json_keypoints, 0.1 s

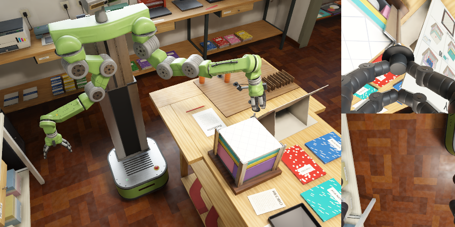R 128 -473 806, 2 -14 -99, 0 99 -14, 126, tips 18 -74 147, 18 74 147, -18 74 147, -18 -74 147. L 621 592 1154, 24 24 -94, -71 71 0, 16, tips 18 15 146, 18 -16 146, -18 -6 142, -18 6 142. Base. Camera 1333 -159 2070, -67 25 -70, 40 91 -6
{"right": {"points": [125.2, -456.4, 925.1, 128.1, -545.1, 816.2, 128.2, -400.3, 796.4], "thumb": [18.4, -73.9, 146.6], "index": [18.4, 73.7, 146.7], "middle": [-18.4, 73.7, 146.7], "ring": [-18.4, -73.7, 146.7]}, "left": {"points": [592.1, 563.8, 1267.0, 608.1, 604.9, 1154.0, 633.2, 579.7, 1153.9], "thumb": [18.4, 15.2, 146.1], "index": [18.4, -16.3, 146.2], "middle": [-18.4, -5.9, 142.2], "ring": [-18.4, 5.9, 142.3]}, "base": [0.0, 0.0, 0.000]}

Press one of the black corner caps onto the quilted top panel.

{"right": {"points": [125.4, -456.5, 925.1, 128.3, -545.1, 816.1, 128.3, -400.3, 796.4], "thumb": [18.4, -73.8, 146.7], "index": [18.4, 73.6, 146.7], "middle": [-18.4, 73.6, 146.7], "ring": [-18.4, -73.6, 146.7]}, "left": {"points": [591.1, 563.7, 1266.3, 612.9, 600.0, 1153.5, 627.7, 585.1, 1153.6], "thumb": [18.5, 2.1, 140.5], "index": [18.4, 3.4, 138.2], "middle": [-18.4, 1.7, 138.5], "ring": [-18.4, -2.1, 138.4]}, "base": [-0.1, 0.1, 0.000]}
